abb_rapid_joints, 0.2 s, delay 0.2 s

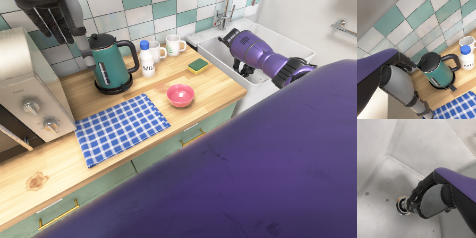R joints 49 48 -34 48 20 -89 93, 723 -990 85, -7 2 -100, -26 -97 0, 9, tips 27 64 218, 42 98 219, 11 99 219, -18 75 98, -39 74 89. L joints 102 9 -78 94 61 -98 80, 761 -74 564, 0 0 -100, -100 0 0, 168, tips 26 19 216, 37 -182 218, 7 -183 219, -22 -184 213, -49 -181 180. Torso joints 404. Camera 123 -43 883, 51 -34 -79, -55 -83 1
T_ROB_R: MoveAbsJ [48.7,48.0,-33.6,48.1,19.8,-89.2,93.1], vmax, fine, tool0;
T_ROB_R: g_MoveTo 8.7;
T_ROB_R: Set_thumb [26.6,63.8,217.5];
T_ROB_R: Set_index [41.7,98.0,219.3];
T_ROB_R: Set_middle [11.2,99.4,219.4];
T_ROB_R: Set_ring [-17.7,74.6,98.5];
T_ROB_R: Set_little [-38.6,73.6,89.4];
T_ROB_L: MoveAbsJ [101.9,9.2,-78.0,94.5,60.8,-98.1,80.0], vmax, fine, tool0;
T_ROB_L: g_MoveTo 168.0;
T_ROB_L: Set_thumb [26.4,18.6,216.2];
T_ROB_L: Set_index [36.8,-182.5,218.3];
T_ROB_L: Set_middle [7.0,-183.1,219.2];
T_ROB_L: Set_ring [-21.9,-184.0,212.8];
T_ROB_L: Set_little [-49.0,-180.9,179.9];
Set_torso [404.0];

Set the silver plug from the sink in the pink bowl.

T_ROB_R: MoveAbsJ [48.9,52.2,-34.2,58.6,22.7,-95.2,91.3], vmax, fine, tool0;
T_ROB_R: g_MoveTo 0.0;
T_ROB_R: Set_thumb [27.5,74.1,214.6];
T_ROB_R: Set_index [40.5,93.0,217.6];
T_ROB_R: Set_middle [10.8,94.6,217.1];
T_ROB_R: Set_ring [-18.1,75.2,98.2];
T_ROB_R: Set_little [-37.8,73.6,89.4];
T_ROB_L: MoveAbsJ [101.9,9.3,-77.9,94.5,60.8,-98.1,80.0], vmax, fine, tool0;
